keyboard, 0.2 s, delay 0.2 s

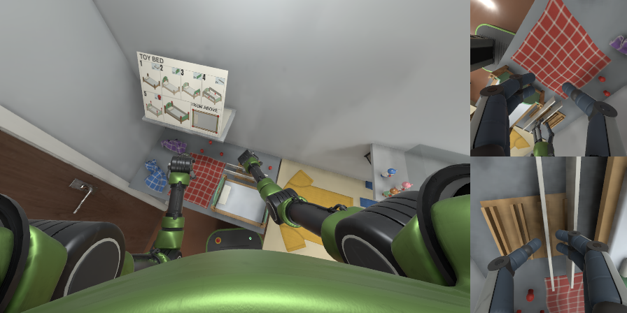R 78 1002 448, -3 100 -9, -31 -9 -95, 22, tips 0 -20 145, 12 19 147, -12 19 147. L -232 832 353, 0 100 0, -28 0 96, 42, tips 0 30 145, 12 -29 147, -12 -29 147. Base. Camera 1066, 0 88 47, 100 0 0

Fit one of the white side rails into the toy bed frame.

R> f3
